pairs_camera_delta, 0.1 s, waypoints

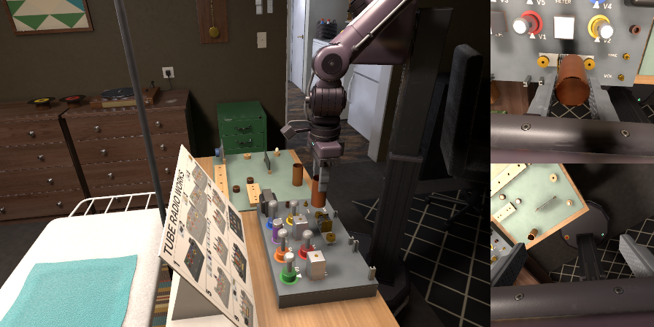R 72 -551 1095, 5 88 46, 37 -45 81, 110. L 185 46 755, 4 88 47, -7 -46 88, 36. Base. Camera 595, -5 -89 -46

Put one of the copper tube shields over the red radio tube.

R: position x=+0 y=+0 z=+0 rotation rx=+0.0 ry=+0.0 rz=+0.0 | L: position x=-34 y=+22 z=-69 rotation rx=+0.1 ry=+2.3 rz=+0.7 grip=-2 | base forward=+0 left=+0 turn_left=+0.0
